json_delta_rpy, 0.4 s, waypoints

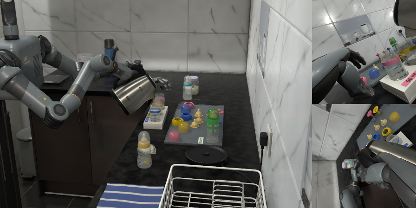R 536 240 280, 7 100 -3, 74 -7 -67, 0, tips 38 73 97, 23 39 103, 6 35 70, -13 34 64. L 692 427 86, 50 -50 -71, -67 29 -68, 68, tips 16 -4 123, 27 -88 125, 6 -89 125, -13 -40 67. Base. Camera 837 -1664 727, -8 94 -32, 100 8 -1

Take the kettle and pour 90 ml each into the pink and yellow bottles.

{"right": {"position": {"x": 4.5, "y": 1.5, "z": 6.5}, "rotation": {"roll": -1.8, "pitch": 1.8, "yaw": -0.1}, "thumb": {"thumb_x": -3.1, "thumb_y": 11.0, "thumb_z": -12.8}, "index": {"index_x": -1.0, "index_y": -7.3, "index_z": -5.0}, "middle": {"middle_x": 0.0, "middle_y": 1.6, "middle_z": -2.5}, "ring": {"ring_x": -0.1, "ring_y": 1.5, "ring_z": -6.0}}, "left": {"position": {"x": -1.1, "y": -0.4, "z": 1.1}, "rotation": {"roll": 0.0, "pitch": -0.1, "yaw": 0.0}, "thumb": {"thumb_x": 0.1, "thumb_y": -0.1, "thumb_z": 0.0}, "index": {"index_x": 0.3, "index_y": -0.2, "index_z": 0.0}, "middle": {"middle_x": 0.0, "middle_y": -0.2, "middle_z": 0.0}, "ring": {"ring_x": -0.1, "ring_y": 0.1, "ring_z": -0.6}}}
